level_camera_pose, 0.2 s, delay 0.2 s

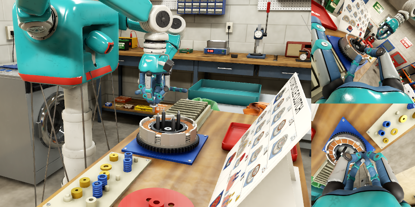R -1 215 790, -1 100 0, -93 0 37, 6, tips 0 -9 123, 9 0 123, 0 10 124, -11 0 123. L 28 263 1064, 27 -1 -96, 1 -100 1, 12, tips 0 13 123, 96 0 109, 0 -13 123, -93 0 111. Base. Camera 1242, 0 28 96, 100 -2 0
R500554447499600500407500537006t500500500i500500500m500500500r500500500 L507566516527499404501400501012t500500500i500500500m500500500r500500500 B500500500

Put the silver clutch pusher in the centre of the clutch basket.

R510554467499600500407499537000t500515491i481500487m499477485r521500486 Lr497500497
